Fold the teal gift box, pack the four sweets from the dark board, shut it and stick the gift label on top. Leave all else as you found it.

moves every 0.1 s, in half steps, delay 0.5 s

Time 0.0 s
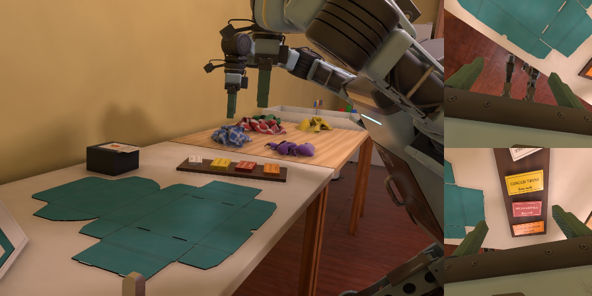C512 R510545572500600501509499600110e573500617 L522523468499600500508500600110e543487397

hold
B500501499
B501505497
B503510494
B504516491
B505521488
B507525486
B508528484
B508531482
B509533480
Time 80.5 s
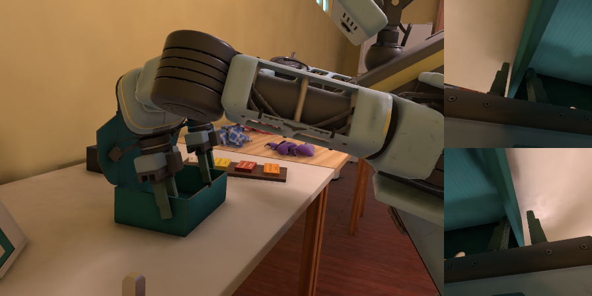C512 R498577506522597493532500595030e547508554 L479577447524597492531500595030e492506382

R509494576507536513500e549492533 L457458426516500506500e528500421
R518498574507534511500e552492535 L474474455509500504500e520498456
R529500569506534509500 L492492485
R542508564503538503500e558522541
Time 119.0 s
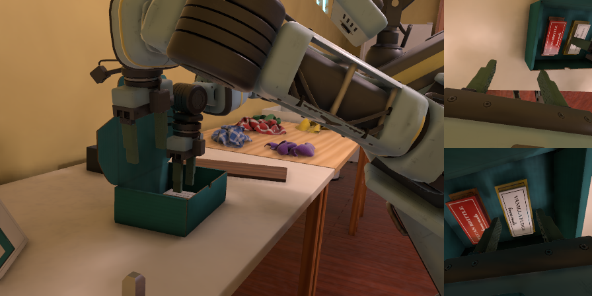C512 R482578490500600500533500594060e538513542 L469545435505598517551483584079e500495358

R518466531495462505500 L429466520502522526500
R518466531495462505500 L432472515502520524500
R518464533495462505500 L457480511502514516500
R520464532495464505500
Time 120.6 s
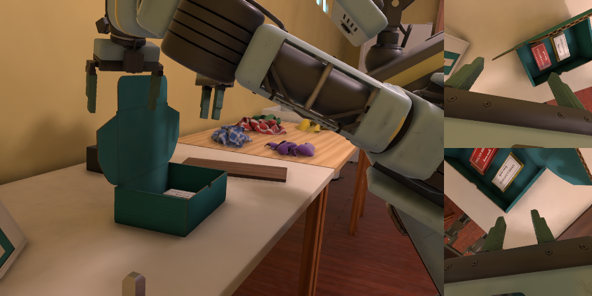C512 R494539513492598482441511580044e560503566 L453528449488597522584498553110e496494374

R437478528498464509500
R441480527498466509500
R463488515499478506500
R487496505
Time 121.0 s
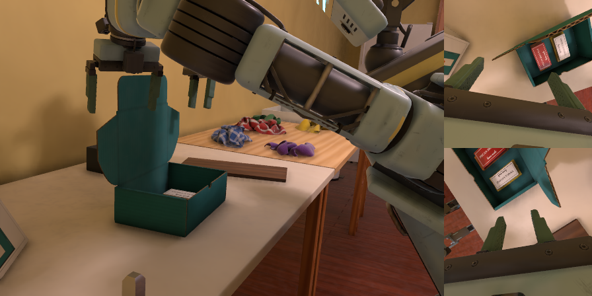C512 R485533519493597477421509560044e556504562 L453528449488597522584498553110e496494374

R499498502500498502500
hold
R500500500
R499508496e507496504 L498504500
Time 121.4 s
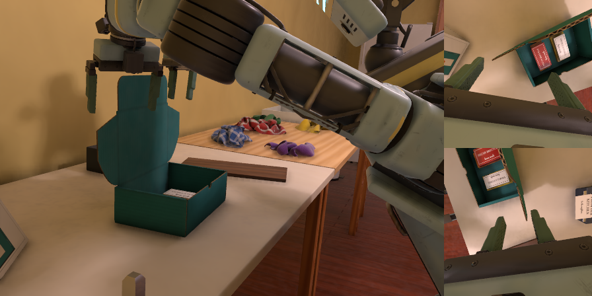C512 R473529525494596473408506540044e547503551 L453528450488597522584498553110e496494374

R497538486500502500500 L497518505
R495568479 L496534507
R492580477 L494546510
R493568481500500500460 L493550512
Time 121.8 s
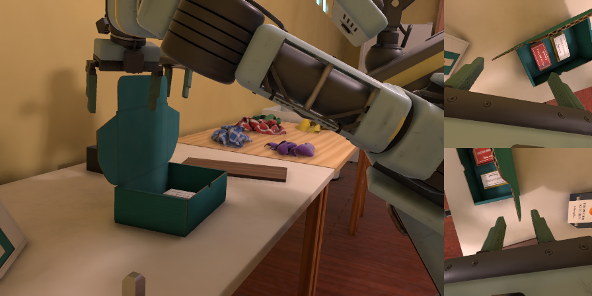C512 R470528526494596473406504533044e545502549 L453528450488597522584498553110e496494374

R497538488500500500460 L495548512
R501512496500500500462 L496542509
L498532507
R500500500 L497522505
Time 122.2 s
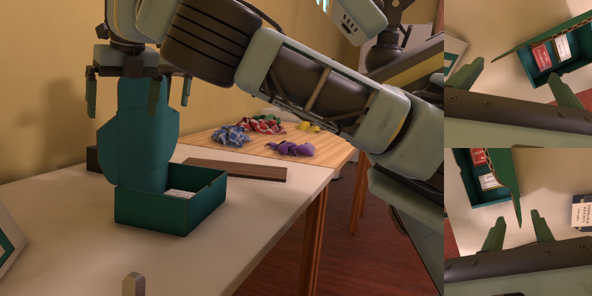C512 R470536523494596473406504534044e546505551 L452532450488597522585498553110e495496374

L499512502
hold
hold
L500498500500500500460
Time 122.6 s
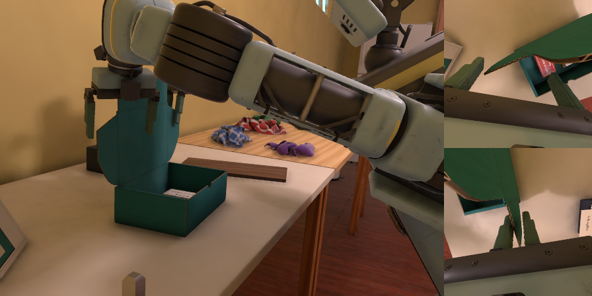C512 R469545521494596473406504534010e545511553 L451542453488597522584498554110e494500375

L500498500500500500460
L500500500500500500460
L501500504500502500460
L504500507500502500460
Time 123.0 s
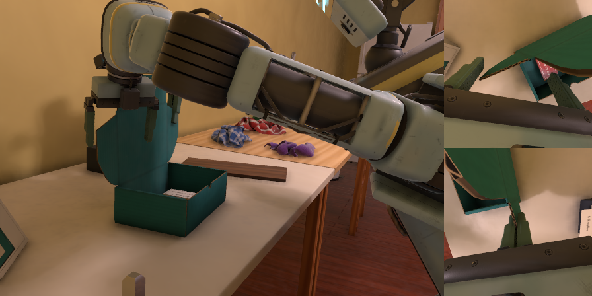C512 R469545521494596473406504534002e545511553 L450545453488597522584498553110e493502375

L500500502500500500460
L500500502500500500460
L500500502500500500464
hold
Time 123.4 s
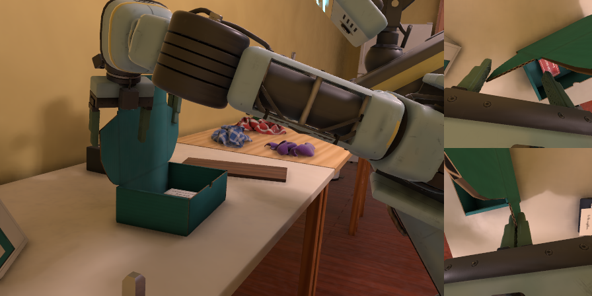C512 R469545522494596473406504534002e546511553 L450545452488597522584498554080e493502375

hold
hold
hold
R504500501499504496500 L497502495
